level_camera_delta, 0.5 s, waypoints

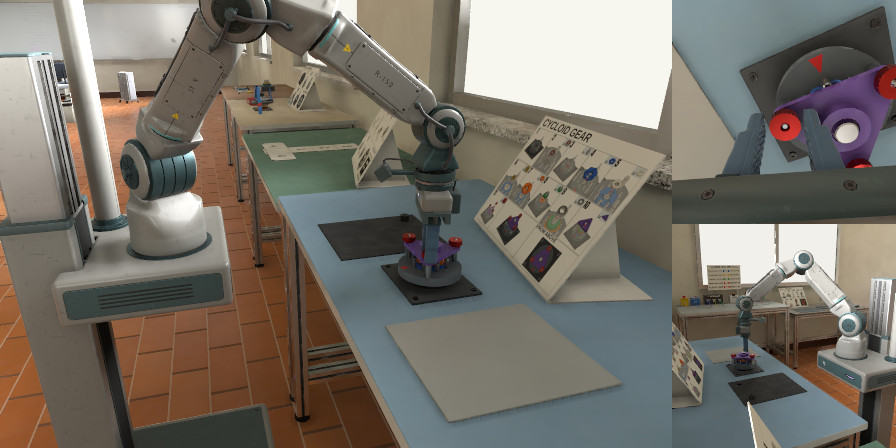R 164 356 786, 0 100 0, 5 0 100, 32. Base. Camera 441, 0 36 93, 100 1 0

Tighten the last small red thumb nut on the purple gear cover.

R500500500500500500468
